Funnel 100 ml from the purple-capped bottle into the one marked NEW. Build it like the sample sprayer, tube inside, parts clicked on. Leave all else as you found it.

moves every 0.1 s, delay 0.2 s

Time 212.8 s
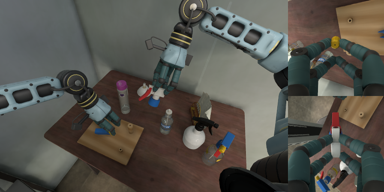C547 R511577326467586460492539592006t518489630i519511630m481513630r481487630e593549309 L471612314545588486429545555009t518511630i519486631m481496630r481505630e401546262 E477547

R475510488472498509500i503462471m502456459r502544458 L500427522495506459500
R473511486472498508500i503462471m502456459r502544458 L505426522496505462500
R473512486473498508500i503462471m502456459r502544458 L513435517497504468500
R474512485477499507500i503462471m502456459r502544459 L524459508498502478500
R478510487483499505500i503462471m502456459r502544459 L528482499499501487500
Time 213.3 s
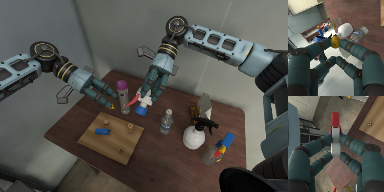C547 R501581321459560431484570570006t518489630i519511630m481513630r481487630e587554314 L472583323582552475468577555009t518511630i519486631m481496630r481505630e401554263 E477547

R485505490i503462471m502456459r502544458 L522497495i500546462
R492502494i503462471m502456459r502544458
Ri503462471m502456459r502544458
Ri503462471m502456459r502544459
Ri503462471m502456459r502544459
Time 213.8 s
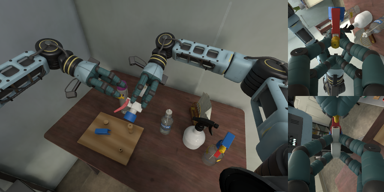C547 R494583317458544421479580556006t518489630i519511630m481513630r481487630e581560316 L480576324588539473481582554009t518511630i519486631m481496630r481505630e405557266 E477547

Ri503462471m502456459r502544458
Ri503462471m502456459r502544458 L501500498499500498500
R500499499500500500500i503462471m502456459r502544458 L502500498499500497500
Ri503462471m502456459r502544458 L503501498
Ri503462471m502456459r502544458 L503501498
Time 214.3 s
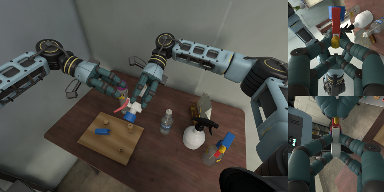C547 R494584317457544421479580556006t518489630i519511630m481513630r481487630e580560316 L480576324589538473481582554009t518511630i519486631m481496630r481505630e405557266 E477547

Ri503462471m502456459r502544458 L503501497
Ri503462471m502456459r502544458 L504501497
Ri503462471m502456459r502544458 L506502496
Ri503462471m502456459r502544458 L508503496
Ri503462471m502456459r502544458 L508503496
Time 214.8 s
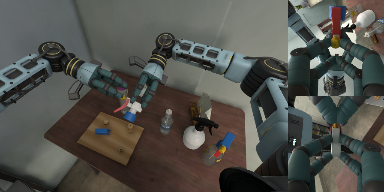C547 R494583317457543421479580555006t518489630i519511630m481513630r481487630e580560316 L482576323589536473483583553009t518511630i519486631m481496630r481505630e406558266 E477547

Ri503462471m502456459r502544459
Ri503462471m502456459r502544458 Lt501471482
Ri503462471m502456459r502544458 L503501497
Ri503462471m502456459r502544458
Ri503462471m502456459r502544459
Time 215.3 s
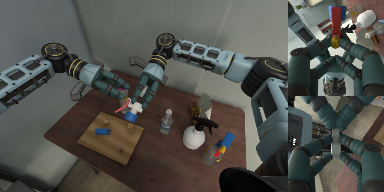C547 R495584317458544421479581555006t518489630i519511630m481513630r481487630e581560316 L483577323589536473483583553009t519511630i519486631m481496630r481505630e406558266 E477547

Ri503462471m502456459r502544459 L503501497
Ri503462471m502456459r502544459 L505502496
Ri503462471m502456459r502544459 L507503496
Ri503462471m502456459r502544458 L508504495
Ri503462471m502456459r502544458 L508503496
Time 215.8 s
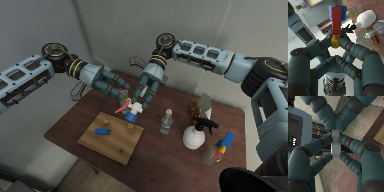C547 R495584317458544420479581555006t518489630i519511630m481513630r481487630e581560316 L484577323589536473483583553009t519511630i519486631m481496630r481505630e406558266 E477547

Ri503462471m502456459r502544459
Ri503462471m502456459r502544459
Ri503462471m502456459r502544459
Ri503462472m502456459r502544459
Ri503462472m502456459r502544459
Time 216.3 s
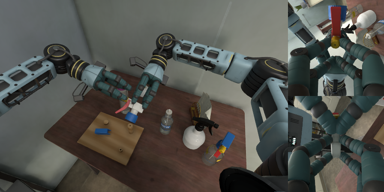C547 R495584317458544420479581555006t518489630i519511630m481513630r481487630e581560316 L485578322589536472483583553008t519511630i519486631m481496630r481505630e406559266 E477547

Ri503462472m502456459r502544459
Ri503462472m502456459r502544459 L503501497
Ri503462472m502456459r502544459 L501500498
Ri503462472m502456459r502544459 L498499498
Ri503462471m502456459r502544459 L496498499
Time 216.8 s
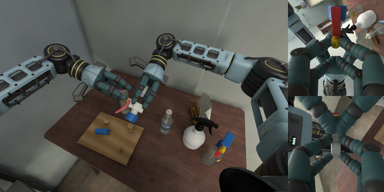C547 R495584317458544420479581555006t518489630i519511630m481513630r481487630e581560316 L485578322589536472483583553008t519511630i519486631m481496630r481505630e406559266 E477547

Ri503462471m502456459r502544459 L495498499
Ri503462471m502456459r502544459 L496498499t499471483i500546461
Ri503462471m502456459r502544459 L496498499
Ri503462471m502456459r502544459
Ri503462471m502456459r502544458 L498499499
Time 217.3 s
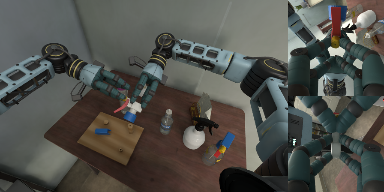C547 R494583317458544421479580555006t518489630i519511630m481513630r481487630e580560316 L484577323589536473483583553009t519511630i519486631m481496630r481505630e406559266 E477547

Ri503462471m502456459r502544458
Ri503462471m502456459r502544459
Ri503462471m502456459r502544459
Ri503462471m502456459r502544459 Lt500481490i500532480m500527481r500473481
Ri503462471m502456459r502544459 Lt500497499i500506498m500505498r500495498
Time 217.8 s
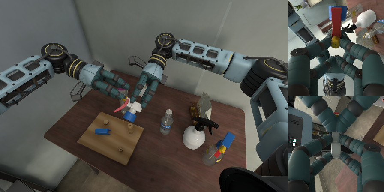C547 R494583317457544421479580556006t518489630i519511630m481513630r481487630e580560316 L483577323589536473483583553009t518512630i519487631m481496630r481505630e406559266 E477547

Ri503462471m502456459r502544459 Lt500502500i500498500m500498500r500502500
Ri503462471m502456459r502544459 Lt500504500i500496500m500496500r500504500
Ri503462471m502456459r502544459 Lt500508500i500493500m500489500r500511500
Ri503462471m502456459r502544459 Lt500510500i500492499m500487500r500513500
Ri503462471m502456459r502544459 Lt500505501i500496500
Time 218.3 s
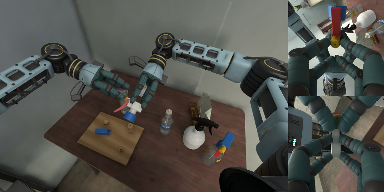C547 R494583317457543421479580555006t518489630i519511630m481513630r481487630e580560316 L483577323589536473483583553016t518515630i519483632m481492630r481508630e406559266 E477547

Ri503462471m502456459r502544459 Lm500493501r500507501
Ri503462471m502456459r502544459 Li500501500
Ri503462471m502456459r502544459
Ri503462471m502456459r502544459 Lm500499500r500501500
Ri503462471m502456459r502544459
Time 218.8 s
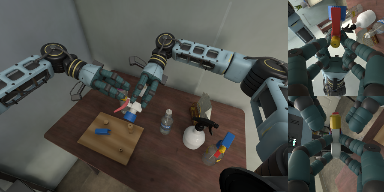C547 R494583317457543421479580555006t518489630i519511630m481513630r481487630e580560316 L483577323589536473483583553028t518522631i519478631m481479631r481521631e406558266 E477547

Ri503462471m502456459r502544459
Ri503462471m502456459r502544459
Ri503462471m502456459r502544459 L499499499
R507501503506498501500i503462471m502456459r502544459 L489496502499500500500
R516502508513496501500i503462471m502456459r502544459 L478494505498498501500t500503500i500497500m500497500r500503500
